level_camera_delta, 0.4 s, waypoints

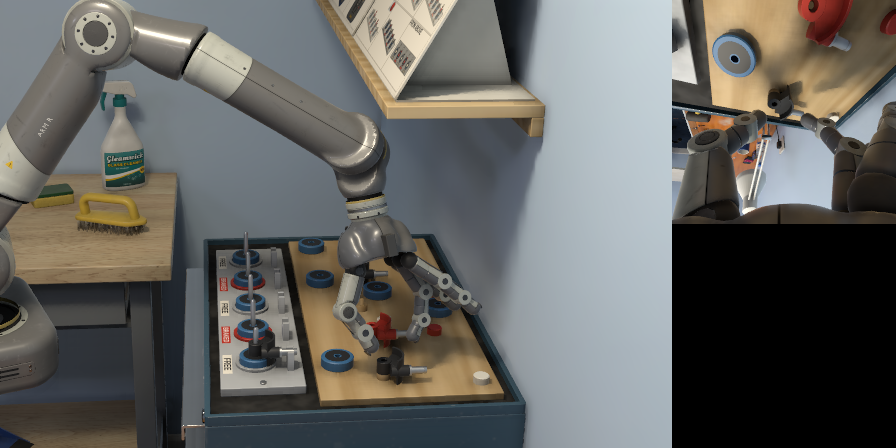R 96 716 1453, 21 95 -24, 91 -10 40, 46, tips 0 -36 176, 30 124 157, 0 34 178, -30 124 157. Base. Camera 799, 1 35 94, 100 -2 0

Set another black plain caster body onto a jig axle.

R498533498500504499501t500500500i500500500m500500500r500500501 B500500500
